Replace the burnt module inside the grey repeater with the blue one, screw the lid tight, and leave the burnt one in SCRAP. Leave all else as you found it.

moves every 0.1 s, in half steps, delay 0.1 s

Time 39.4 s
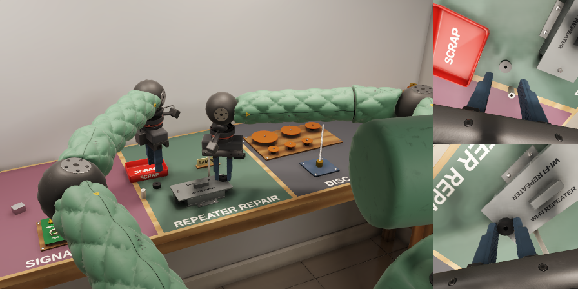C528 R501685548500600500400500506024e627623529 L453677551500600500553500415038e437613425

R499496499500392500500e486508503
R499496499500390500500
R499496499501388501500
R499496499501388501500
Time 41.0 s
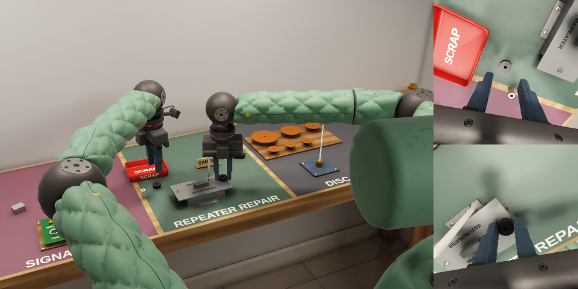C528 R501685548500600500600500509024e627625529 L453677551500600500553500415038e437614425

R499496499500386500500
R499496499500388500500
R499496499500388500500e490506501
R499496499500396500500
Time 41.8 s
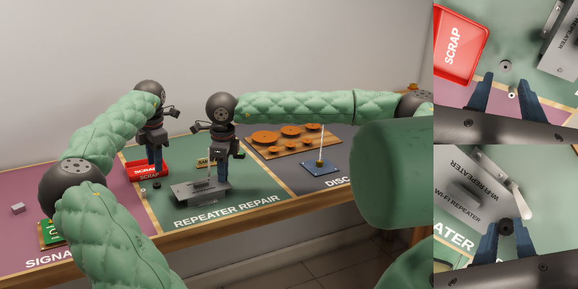C528 R501685548500600500524500597024e627626529 L453677551500600500553500415038e437614425

R500496497
hold
hold
hold
R500496497500500500510
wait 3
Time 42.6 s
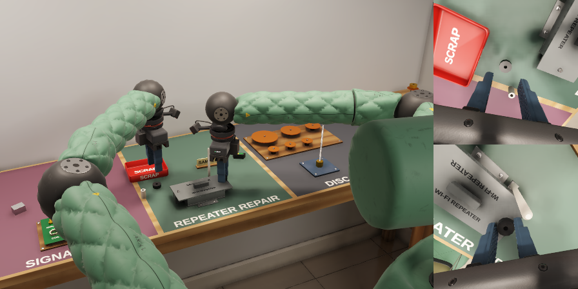C528 R501685548500600500524500597034e627626529 L453677551500600500553500415038e437614425

R500496497500504500500
R500496497500536500500
R499498499500574500500
R499498499500598500500
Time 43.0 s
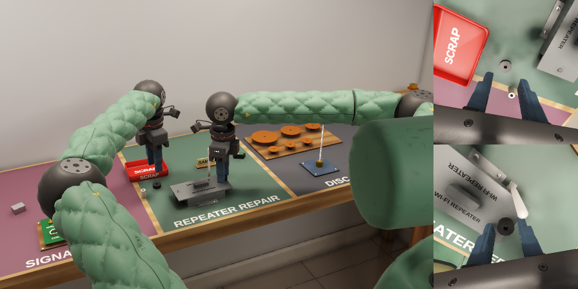C528 R501684548500600500534500594034e627626529 L453677551500600500553500415038e437614425

R499496496500608500500e490502501
R500496497500610500500
R500494497500612500500
R500496497500612500500e490502501
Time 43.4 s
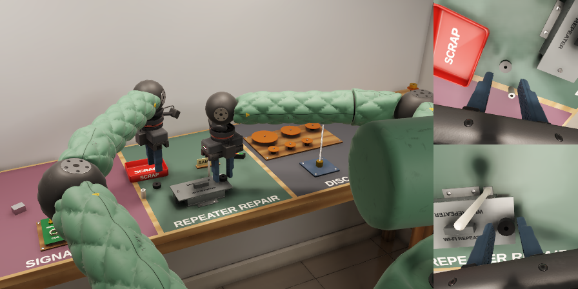C528 R501685548500600500590500543034e627626529 L453677551500600500553500415038e437614425

R500496497501610499500
R500496497501612499500
R500496497501612501500
R500498497501612501500e493504501
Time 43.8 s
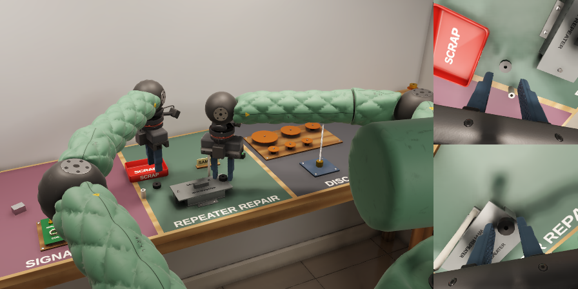C528 R501684548500600500593499462034e626625529 L453677551500600500553500415038e437614425

R500496497500610500500
R499496499500610500500
R499498499500610500500e490504501
R500496497500614500500
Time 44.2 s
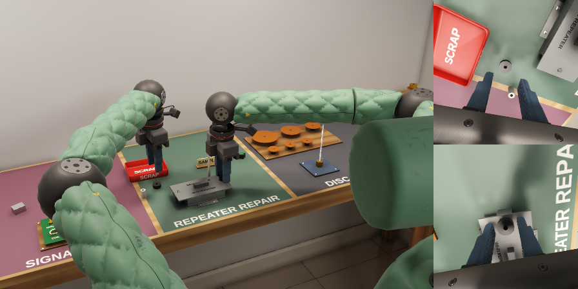C528 R501685548500600500535500406034e627625529 L453677551500600500553500415038e437614425

R500494497500614500500
R500496497500612500500e486504503
R500496497500610500500
R500496497501610499500
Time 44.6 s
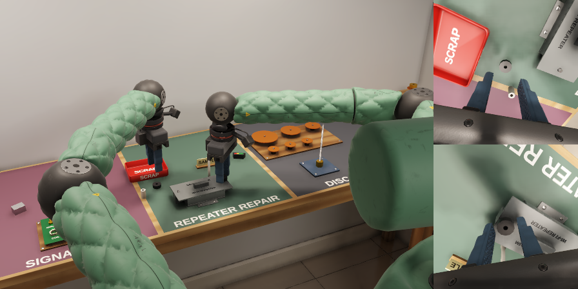C528 R501685548500600500453500412034e627624529 L453677551500600500553500415038e437614425

R500498497501612499500e490502501
R500496497500610500500
R500496497500610500500
R500496497500582500500
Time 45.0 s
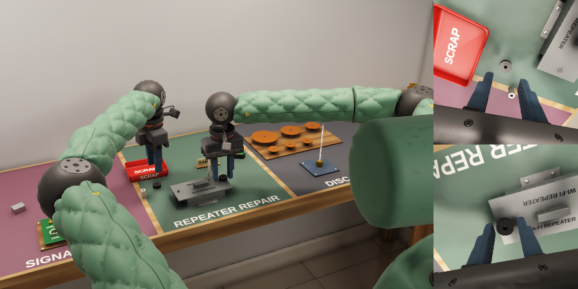C528 R501685548500600500403500475034e627624529 L453677551500600500553500415038e437613425

R500496497500538500500
hold
R500498497500500500466
hold
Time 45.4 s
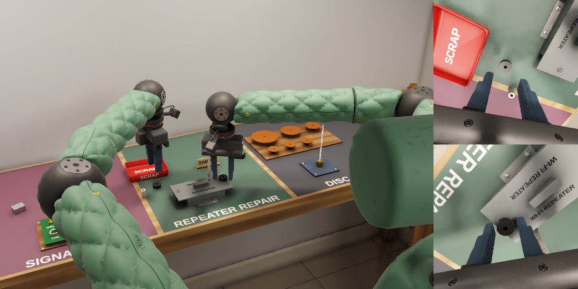C528 R501684548500600500401500513034e627624529 L453677551500600500553500415038e437613425

hold
hold
hold
R499496499500472500500e487498501
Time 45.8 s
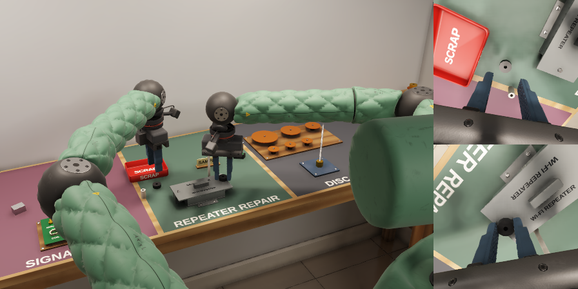C528 R501685548500600500401500513024e627624529 L453677551500600500553500415038e437613425

R499496499500426500500
R499496499501398501500
R499496499501390501500
R499496499501386501500e486508503
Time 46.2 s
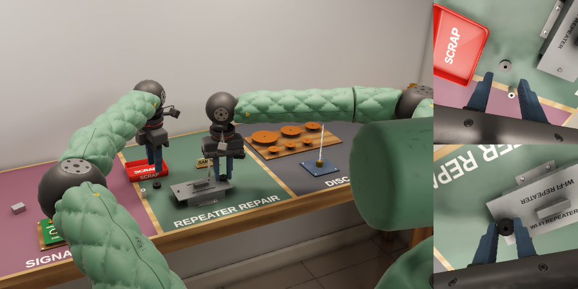C528 R501685548500600500405500468024e627624529 L453677551500600500553500415038e437614425

R499496499501386501500
R499496499500388500500
R499496499500390500500
R497496497500390500500e493508501
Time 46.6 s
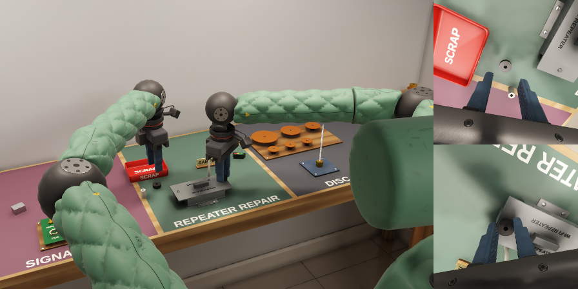C528 R502685548501600500462500408024e626624529 L453677551500600500553500415038e437614425

R499496499499388501500
R499496499499390501500
R499496499499388501500e493508501
R499496499499388501500
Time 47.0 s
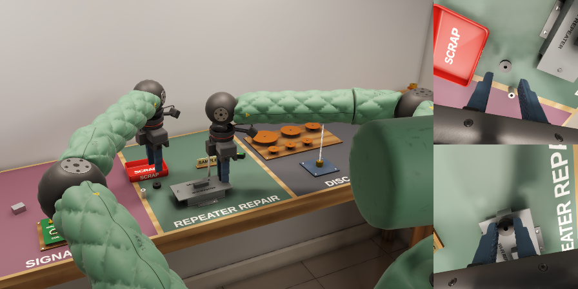C528 R502685548501600500542500409024e627625529 L453677551500600500553500415038e437614425

R497496497500388500500
R497496497500390500500
R497496497500388500500e490506501
R499496499500390500500
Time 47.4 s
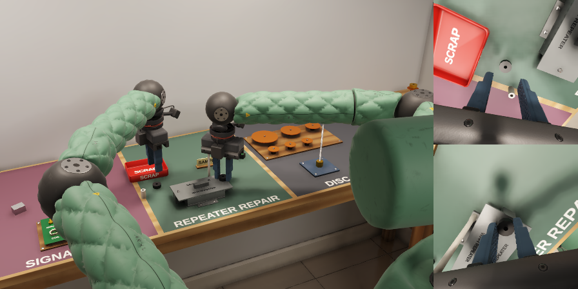C528 R501685548500600500595500470024e627626529 L453677551500600500553500415038e437614425

R500496497500390500500
R500496497500390500500e486508503
R499496499500390500500
R497496497500390500500
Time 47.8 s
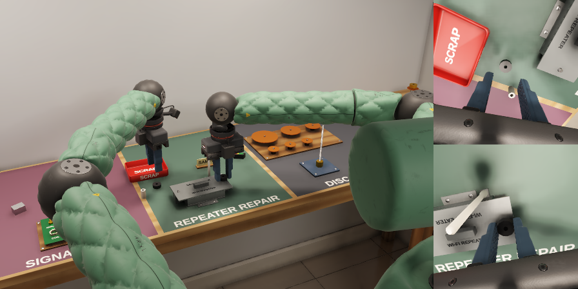C528 R501685548500600500586500551024e627626529 L453677551500600500553500415038e437614425

R499496499500388500500e483508503
R499496499500420500500
R499496499500462500500
hold
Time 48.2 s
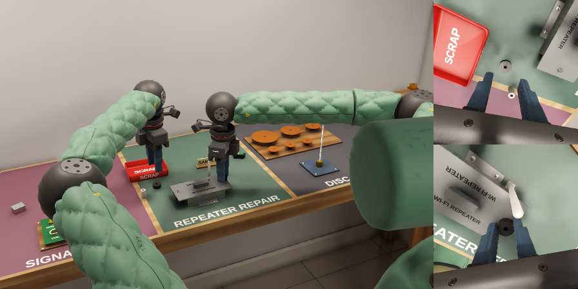C528 R501685548500600500528500596024e627626529 L453677551500600500553500415038e437614425

hold
R500496497500500500500
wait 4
R500496497500500500510
R500496497500500500509
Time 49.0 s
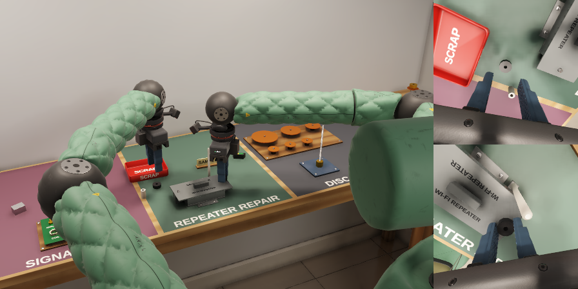C528 R501685548500600500524500597024e627626529 L453677551500600500553500415038e437614425

hold
hold
R500496497500520500500
R499496499500558500500
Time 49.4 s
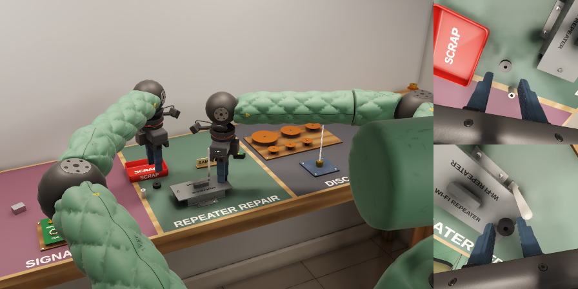C528 R501684548500600500524500597033e627626529 L453677551500600500553500415038e437614425

R499496499500588500500
R499496496500600500500e490502501
R500496497500606500500
R500496497500606500500
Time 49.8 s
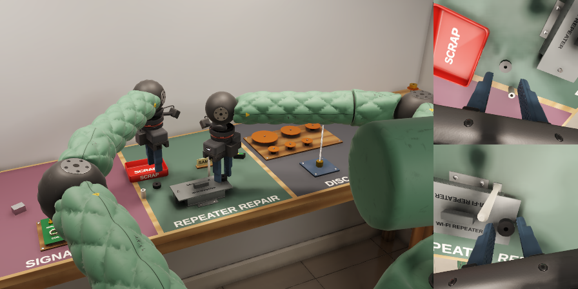C528 R501685548500600500573500568033e627626529 L453677551500600500553500415038e437614425

R500496497500606500500
R500496497501608499500e490502501
R500496497501606499500
R500496497500606500500
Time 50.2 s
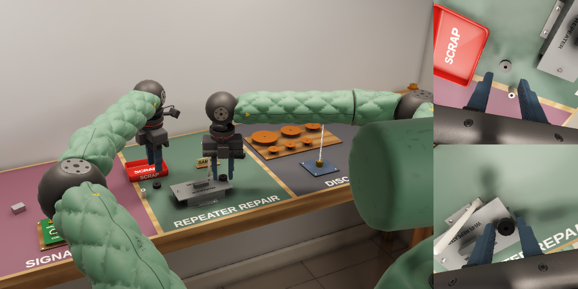C528 R501684548500600500600500495033e627626529 L453677551500600500553500415038e437614425

R500496497501606501500e493502501
R500496497501606501500
R499496499500606500500
R500498497500604500500e483504503
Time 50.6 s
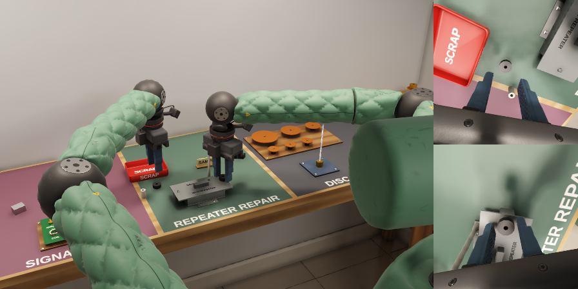C528 R501684548500600500565500424033e627625529 L453677551500600500553500415038e437613425

R500496497500604500500
R500496497500606500500
R500498497500608500500e490504501
R500496497500606500500
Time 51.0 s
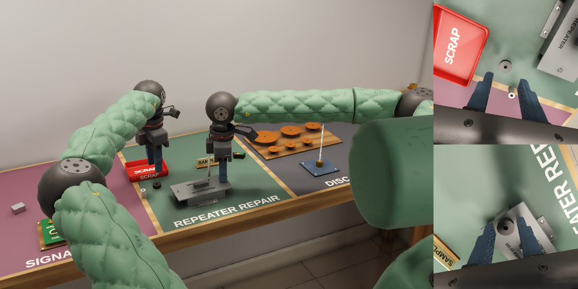C528 R501684548500600500491500400033e627625529 L453677551500600500553500415038e437613425

R500494497501606499500
R500496497501608499500
R500496497500608500500e490500501
R500496497500608500500
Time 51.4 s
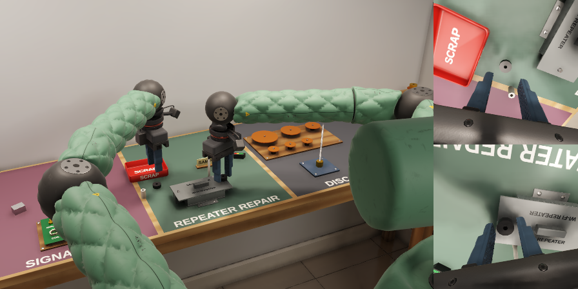C528 R501684548500600500422500437033e626624529 L453677551500600500553500415038e437614425

R500496497500594500500
R500496497500552500500
hold
R499496499
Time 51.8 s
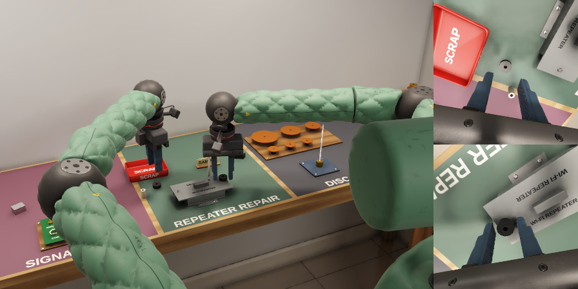C528 R501684548500600500400500495033e627624529 L453677551500600500553500415038e437614425

R499496499500500500467
hold
hold
R499496496
